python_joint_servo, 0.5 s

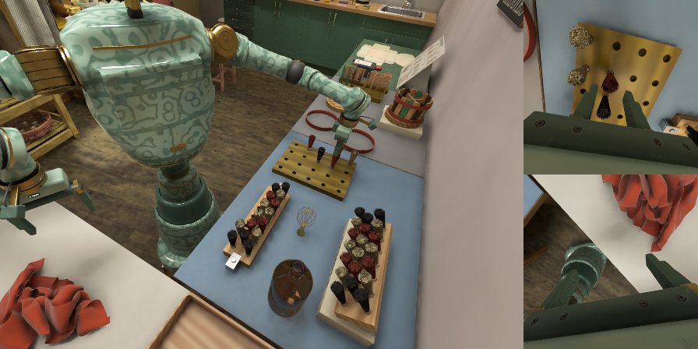R joints 118 83 -120 135 -123 100 -159, 312 -341 207, 1 0 -100, 0 -100 0, 110. L joints 34 65 -25 80 105 -114 65, 430 542 123, 1 0 -100, 44 -90 0, 42. Torso joints 413. Base. Camera 827 -158 710, -54 44 -72, 57 82 6
right.servo_j([2.062, 1.442, -2.091, 2.354, -2.148, 1.752, -2.782])
right.gripper.move(0.110)
left.servo_j([0.600, 1.136, -0.435, 1.396, 1.834, -1.989, 1.126])
left.gripper.move(0.042)
torso.move(0.413)
base.move(0.000, 0.000, 0.000)

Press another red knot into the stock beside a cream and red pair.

right.servo_j([2.062, 1.441, -2.091, 2.354, -2.148, 1.752, -2.782])
left.servo_j([0.561, 1.121, -0.431, 1.384, 1.786, -1.932, 1.091])
base.move(0.000, 0.000, 0.001)
